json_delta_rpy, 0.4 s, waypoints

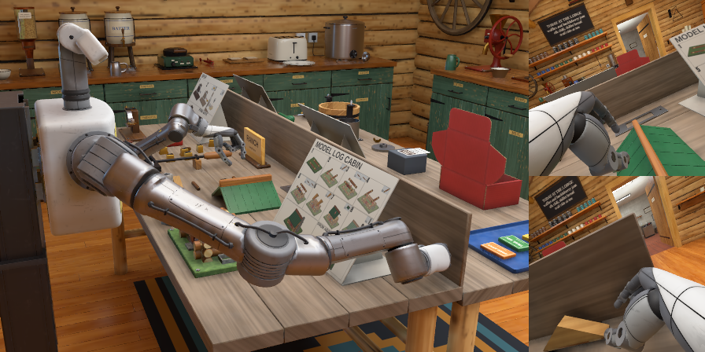R 837 -351 57, 27 83 -48, 96 -26 9, 21, tips 14 24 134, 16 77 135, 7 47 80, -11 43 71. L 582 350 147, 33 -24 -91, -94 -5 -33, 20, tips 14 -25 134, 17 -76 135, 7 -47 80, -11 -44 71. Base. Camera -56 -1453 729, 36 88 -32, 92 -38 0

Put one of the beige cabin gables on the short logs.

{"right": {"position": {"x": 11.7, "y": 56.7, "z": -34.7}, "rotation": {"roll": 0.6, "pitch": -0.4, "yaw": -0.3}, "thumb": {"thumb_x": 0.1, "thumb_y": -0.2, "thumb_z": 0.0}, "index": {"index_x": -0.1, "index_y": -0.8, "index_z": 0.0}, "middle": {"middle_x": -0.1, "middle_y": 0.1, "middle_z": 0.2}, "ring": {"ring_x": 0.0, "ring_y": 0.0, "ring_z": 0.1}}, "left": {"position": {"x": -0.2, "y": 0.1, "z": -0.1}, "grip": 0.19, "thumb": {"thumb_x": -0.2, "thumb_y": 0.2, "thumb_z": 0.1}, "index": {"index_x": -0.1, "index_y": 0.5, "index_z": -0.2}, "middle": {"middle_x": -0.1, "middle_y": -0.2, "middle_z": -0.5}, "ring": {"ring_x": 0.0, "ring_y": 0.0, "ring_z": 0.1}}, "base": {"forward": 0.0, "left": -0.1, "turn_left": 0.0}}
